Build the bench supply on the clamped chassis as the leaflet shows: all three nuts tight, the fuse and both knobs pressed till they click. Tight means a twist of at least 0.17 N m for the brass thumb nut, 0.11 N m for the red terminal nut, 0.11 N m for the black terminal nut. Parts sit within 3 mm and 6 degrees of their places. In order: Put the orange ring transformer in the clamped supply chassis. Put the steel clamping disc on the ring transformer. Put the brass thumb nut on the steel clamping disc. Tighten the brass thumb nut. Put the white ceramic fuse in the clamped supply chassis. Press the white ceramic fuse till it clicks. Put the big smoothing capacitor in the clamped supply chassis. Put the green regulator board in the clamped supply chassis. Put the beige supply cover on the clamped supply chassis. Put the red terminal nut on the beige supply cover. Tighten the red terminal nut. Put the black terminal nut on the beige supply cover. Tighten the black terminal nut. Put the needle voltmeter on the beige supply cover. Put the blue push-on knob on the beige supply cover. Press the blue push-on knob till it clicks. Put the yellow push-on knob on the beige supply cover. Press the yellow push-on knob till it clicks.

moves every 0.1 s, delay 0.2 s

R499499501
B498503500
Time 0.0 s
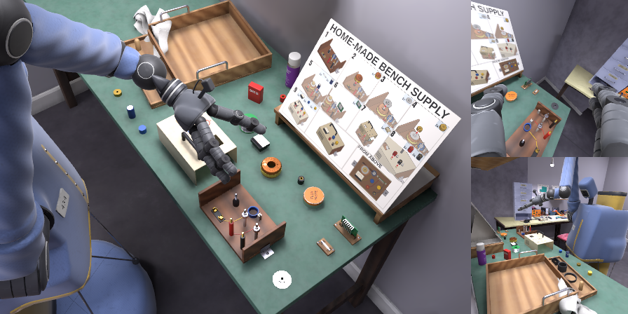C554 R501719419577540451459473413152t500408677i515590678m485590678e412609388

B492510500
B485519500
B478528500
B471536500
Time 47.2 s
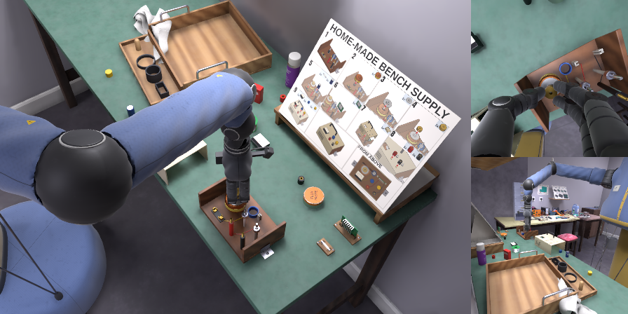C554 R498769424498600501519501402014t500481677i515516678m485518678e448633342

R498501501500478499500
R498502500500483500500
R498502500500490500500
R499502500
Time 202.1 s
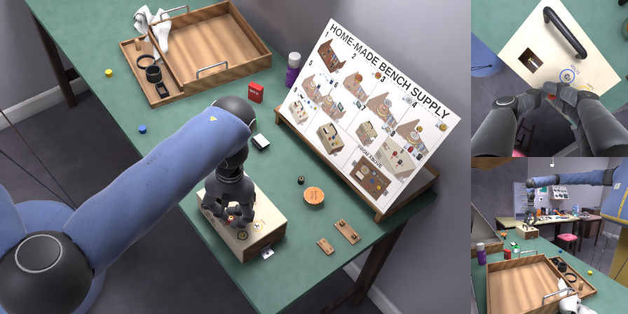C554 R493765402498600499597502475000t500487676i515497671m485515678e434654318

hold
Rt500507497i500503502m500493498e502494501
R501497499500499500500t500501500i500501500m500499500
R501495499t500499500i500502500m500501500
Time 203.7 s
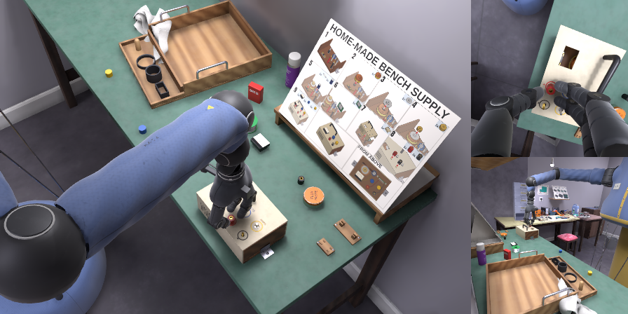C554 R494762400499600499547501588018t500479676i515519678m485520678e435639320

R499505502500482500500
R498502501
hold
hold
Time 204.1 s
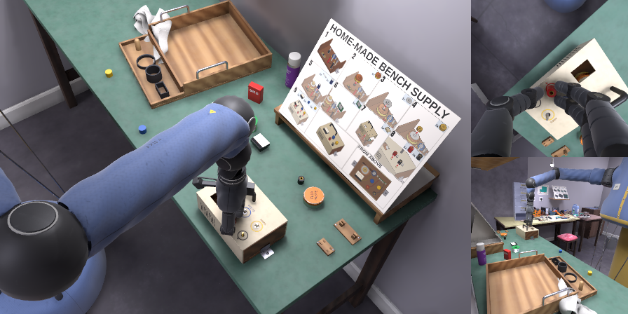C554 R495765400498600500515501599018t500479676i515519678m485520678e435639321

hold
R499499501499501499500t500505500i500496500m500496500
R499499500
Rt500505500m500496500
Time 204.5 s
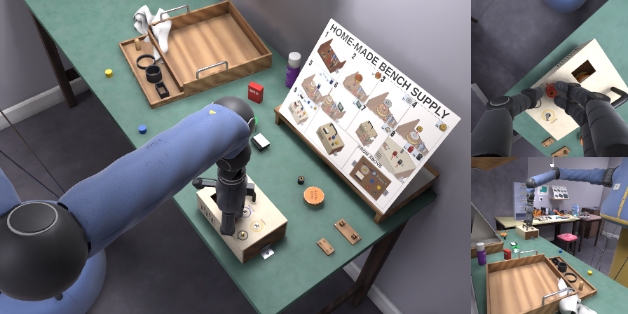C554 R495765400499600499516501599017t500480676i515518678m485519678e435639321

R499498500500501500500t500505500i500501500m500496500
Rt500505500m500496500
R499498501500503500500t500499500m500496500
R499498501500509500500t500499500m500496500
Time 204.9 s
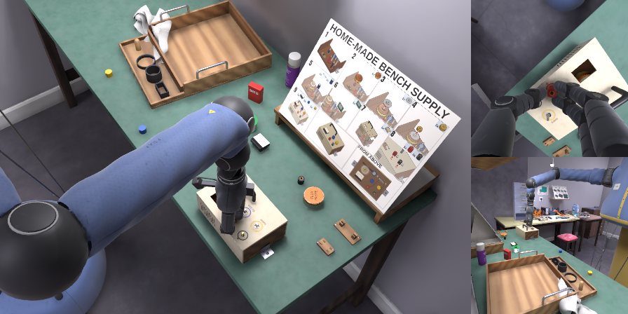C554 R495765400499600499517501599008t500485677i515518678m485514678e435639321

R498499501500517500500m500495500e501502501
R497499501500530499500t500501500m500500499
R497498501500541499500t500509496i500494498m500495497
R496498500500547500500t500517492i500487495m500489494e499509498
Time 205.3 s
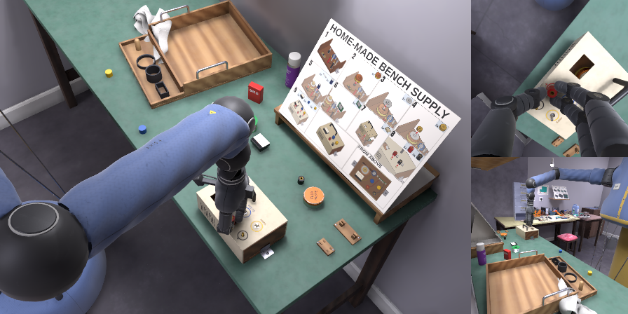C554 R494765400499600499542501591008t500484677i515518678m485511678e435640321

R497498501500548500500t500523489i500483493m500484493e499507498
R498497502499549499500t500520490
R498497503499549499500i500483493m500491497
R499497503500549499500m500498499e500508500
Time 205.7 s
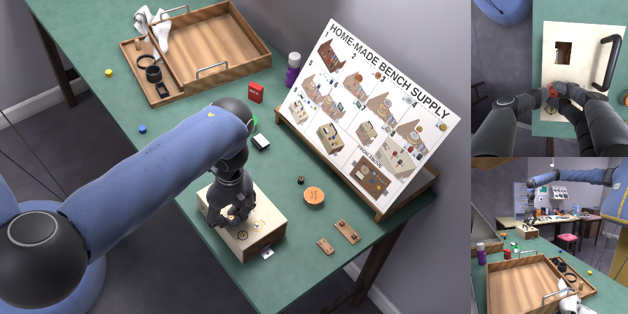C554 R493765400499600499590502543000t500489675i515516677m485501673e434643320

R501498502500549499500t500519490i500485494m500497499
R502498501500543499500i500485494e500505500
R502498499500526499500
hold
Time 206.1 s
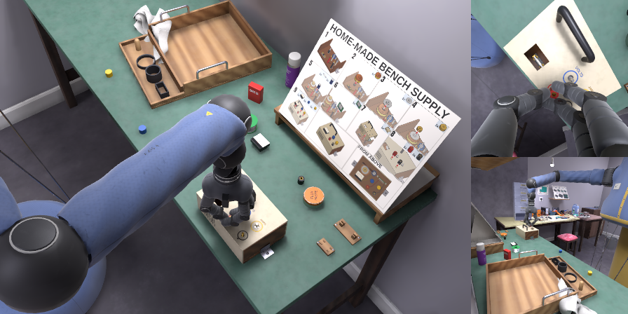C554 R492765402499600499597501477000t500491674i515510676m485494670e435646320

R501498497
hold
Rt500518491m500500501
R502498498t500509496i500496498m500508504
R503497499t500496500i500505501m500519507
R503495499500499500500t500489502i500510502m500522507
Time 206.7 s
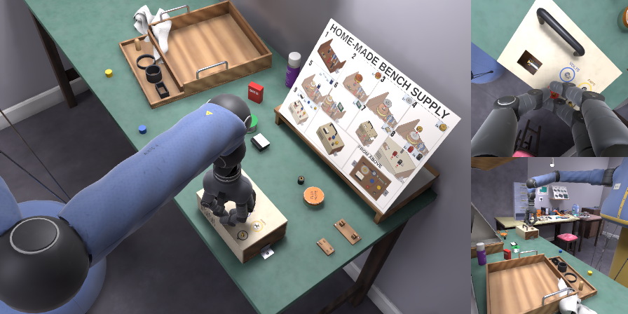C554 R492765402499600499595501470000t500491674i515509676m485494670e434646319

R502492498500496500500t500488502i500511502m500526508
R501491498500490500500i500511502m500530509e500487501
R500492500500480500500t500497500i500507501m500527507e501480503
R499493501500466500500i500501500m500509502e501484503
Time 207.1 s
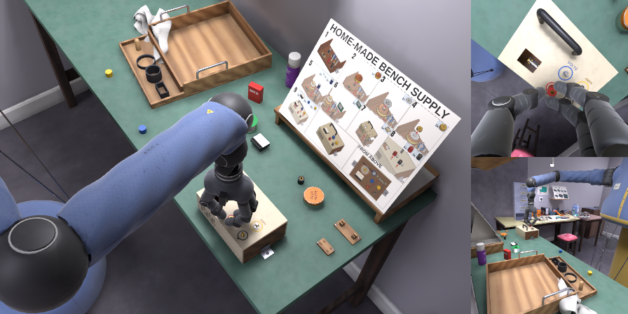C554 R493763401498600499597501476016t500479677i515520678m485516677e434643320

R498496500500456500500i500498500m500497500e500492501
R499497499500451500500m500493499e500494501
R499499499500450500500m500494499
R500499500500450500500
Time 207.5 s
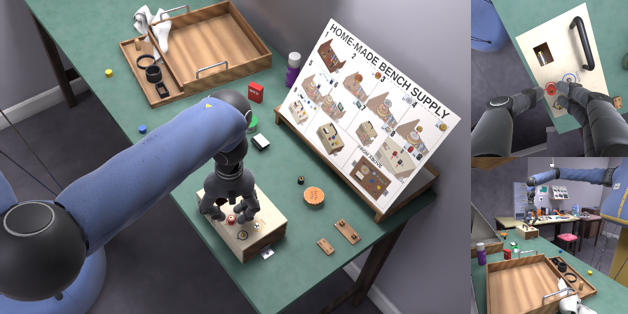C554 R493762401499600499594501533020t500479676i515520678m485523679e435638321

R500498500500451501500e502494503
R500500500500451501500
R500504500500451500500e503494505
R499508500500460500500e502498503
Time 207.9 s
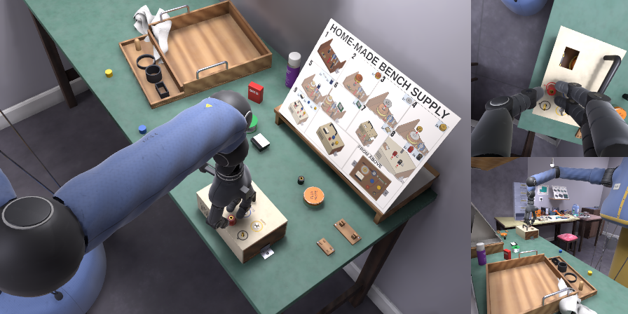C554 R494762400499600499548502588019t500479676i515520678m485520678e435635322

R500505500500479500500e501507500
R499502500500494500500e500510498
R499500500
hold
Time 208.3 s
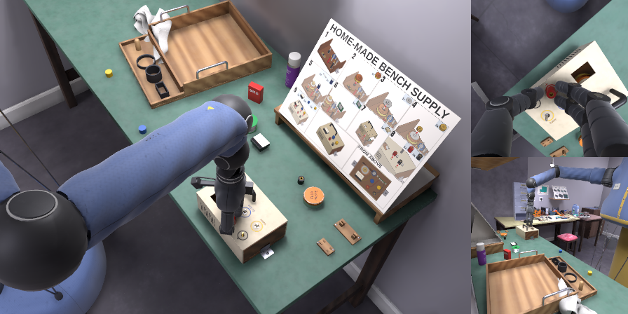C554 R494765400499600499513501599019t500479676i515520678m485520678e436636322

hold
hold
Rt500504501i500495500m500494500
R500498501
R500498501500501500500t500504500i500495500m500494500
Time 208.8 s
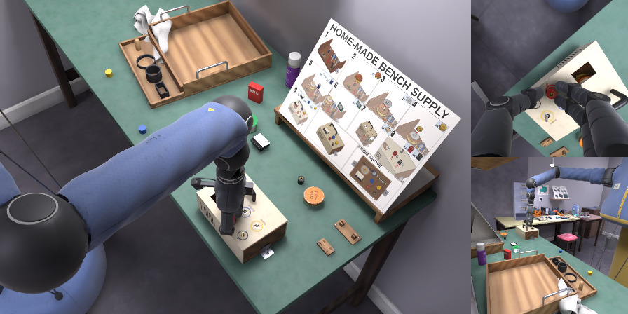C554 R494765400499600499513501599018t500479676i515520678m485520678e436636322

Rt500506500i500495500m500494500
R499498500500501500500t500506500i500495500m500494500
R498498500500503500500t500501499i500499499m500498499
R498498501500509500500t500508496i500493497m500493497
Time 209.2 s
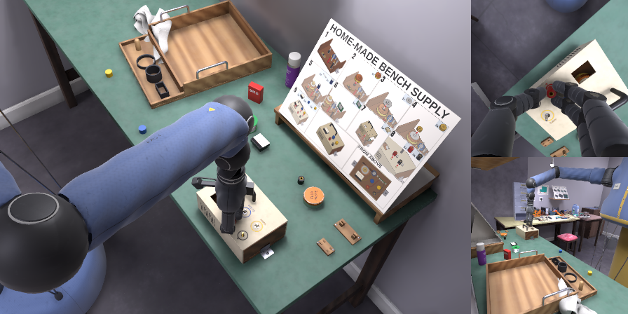C554 R494765400498600499514501599006t500484677i515514679m485513679e436636322

R498499501500516499500t500516491i500486493m500487493
R498498501500530499500t500522489i500482492m500482492
R497497501500542500500i500484493m500484493e499507498
R497497502500548500500m500484493
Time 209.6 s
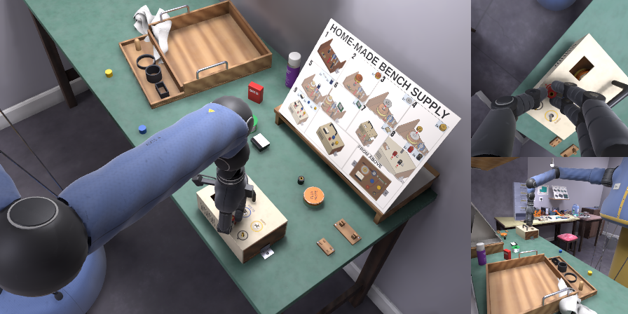C554 R494765400499600499532501595003t500486676i515512677m485511678e435637322

R497497502499549500500
R498497502499549500500e500509498
R499497502500549499500
R499497502500550499500e499507498
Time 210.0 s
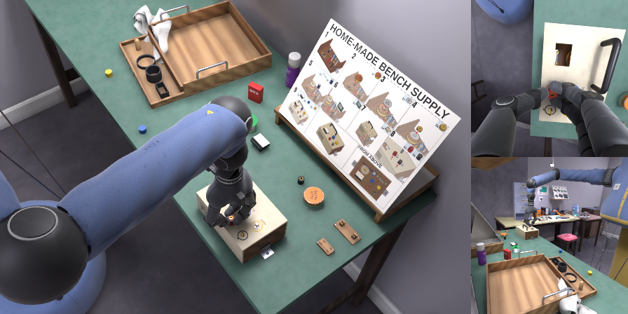C554 R493765401498600499585502553000t500487675i515508676m485512678e435641320

R499497501500550500500
R499497501500543500500
R499497500500526500500
Rt500520490i500493496m500479491
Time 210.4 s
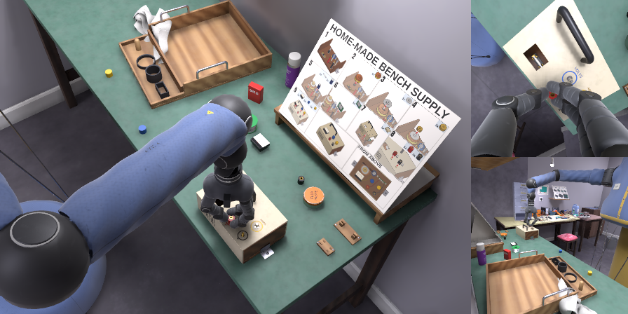C554 R493765401498600499599501485000t500488675i515503674m485514679e435643320

hold
R502497501
Rt500517492i500500502m500495498e501496501
R503497501t500508496i500508504m500503501
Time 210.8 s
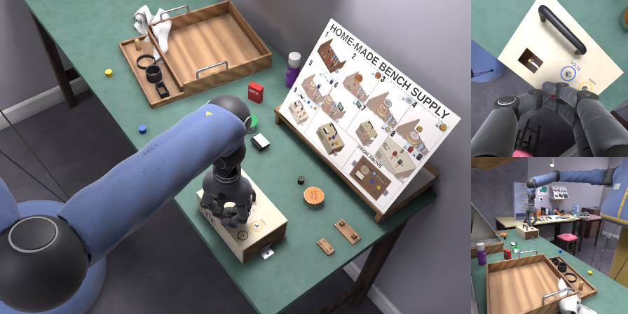C554 R492765401498600499596501471000t500491674i515496670m485499673e434645320

R503496501500499499500t500496500i500518506m500514504
R503494501500498499500t500489502i500522507m500521506
R503492501500496499500t500489502i500526508m500523506
R502493500500489500500i500526508m500525507
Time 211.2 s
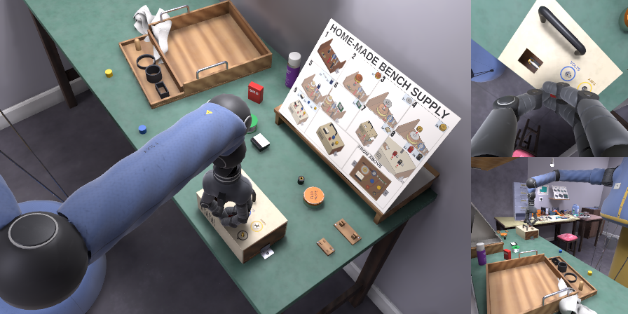C554 R492764401498600499596501471000t500489675i515499671m485500672e435644320

R501494500500480500500i500521505m500521505
R499495500500466500500i500505501m500505501
R498496499500456500500i500496499m500497499e500495501
R498497499500451500500i500493499m500494499e501491503
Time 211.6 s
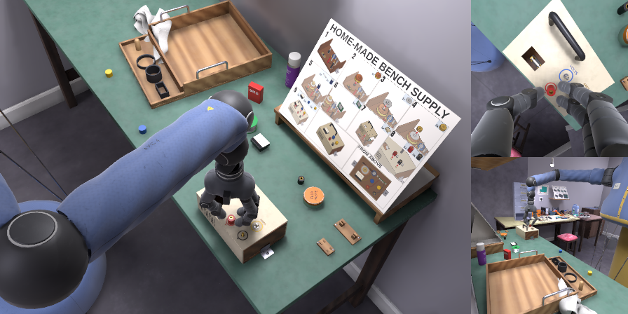C554 R494762402499600499600501492024t500479677i515526679m485526679e435642320

R499497499500451500500i500495499
R499498500500451501500
R500499500500451501500e502496503
R500502500500451500500
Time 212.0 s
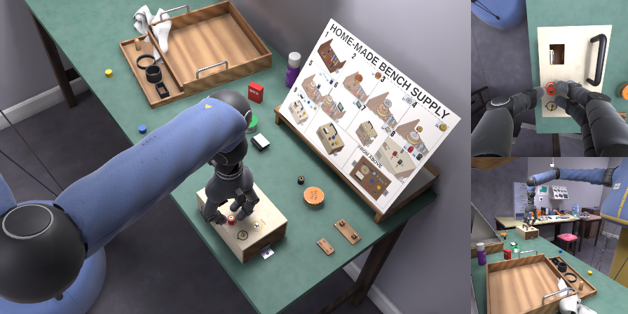C554 R493761401499600499581501559019t500479677i515520678m485520678e434639320

R500505500500451500500e502496503
R500506500500460500500e502497503
R500504501500479500500
R499502501
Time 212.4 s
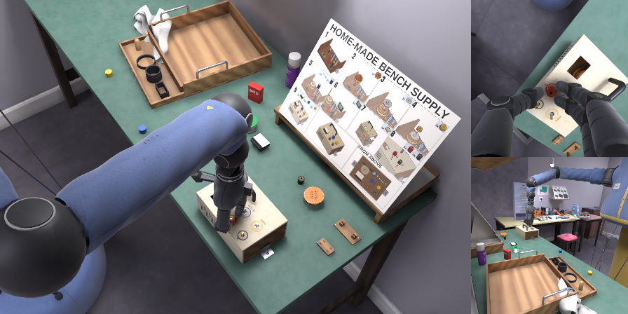C554 R494764400499600499523501597019t500479677i515520678m485520678e435637321

hold
R499499500
hold
hold
R500498500t500505500i500494500m500495500
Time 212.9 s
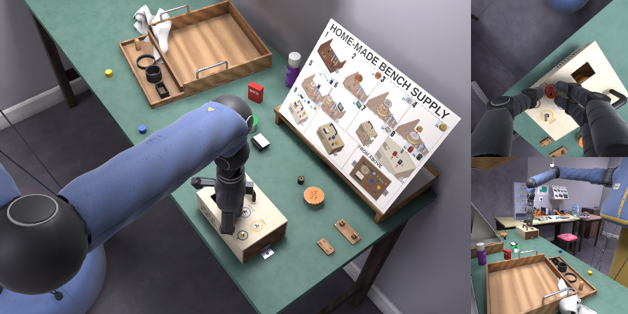C554 R494765400499600499513501599019t500479677i515520678m485520678e436636322

R501498499
Rt500505500i500494500m500495500
R499499500500501500500t500505500i500498500m500495500
R499499500500502500500t500505500i500499499m500495500
R499499500500503500500t500501500m500495500
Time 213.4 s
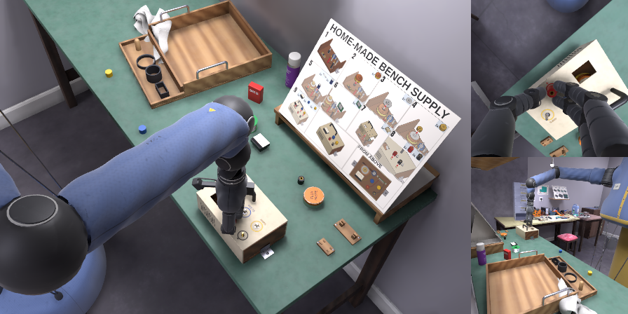C554 R495765400499600499513501599010t500484677i515516679m485516678e435637322

R498499501500508500500t500499499m500494499
R498499501500516500500t500505498i500496499m500497499
R497499501500530499500t500515494i500490496m500492496e499506498
R497498500499542499500t500519492i500487495m500489495
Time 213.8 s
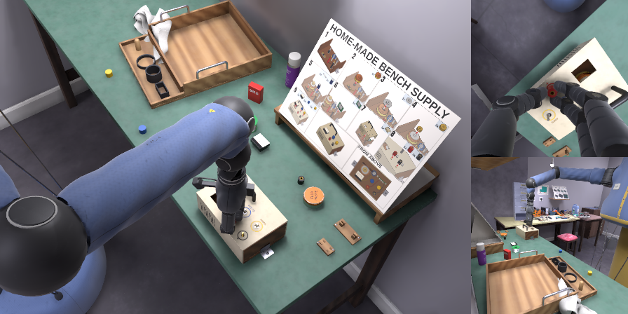C554 R494765400498600499522501598007t500485677i515516678m485511679e435638321

R497498501499548500500t500518492i500486495m500488494
R498498502500549500500t500518491i500486494m500488494e500509499
R498498502500549499500t500520490i500484493m500486493
R498498502500549499500t500522488i500485493m500483492
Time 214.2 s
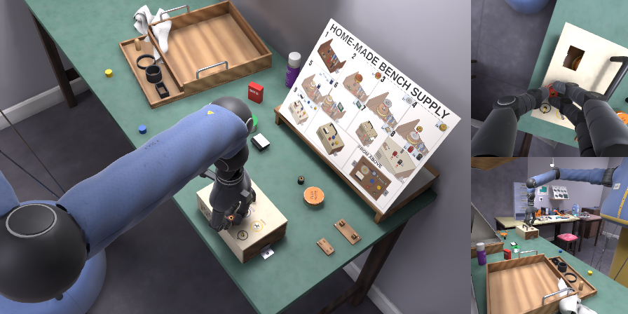C554 R493765400498600499574502568001t500488676i515514678m485510677e435641320

R499498501500550500500t500522489i500485494m500483493e499508498
R499498501500550500500
R499498500499545500500i500489495m500482492
R499498499500527500500
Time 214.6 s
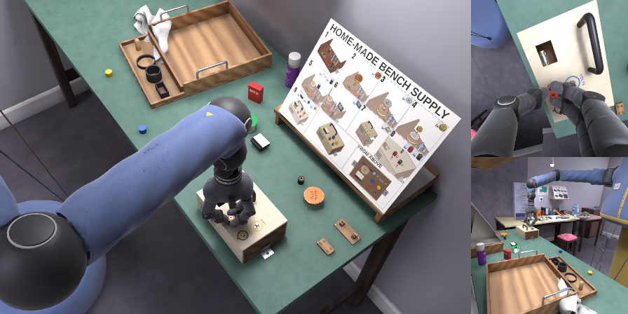C554 R493765401498600500599502513000t500489676i515509676m485512678e434643320

hold
hold
R499498500
R499498501t500516492i500495497m500484493
